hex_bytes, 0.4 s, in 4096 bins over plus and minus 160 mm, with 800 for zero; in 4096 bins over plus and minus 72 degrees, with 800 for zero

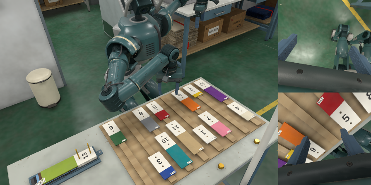R 99 653 789, -1 100 0, -100 -1 6, 66. L 356 556 1355, 1 100 1, -47 1 -88, 110. Base. Camera 1570, -4 63 77, 100 6 0

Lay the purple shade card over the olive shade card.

4733C78388047FF69366F800800800800800800000800800800
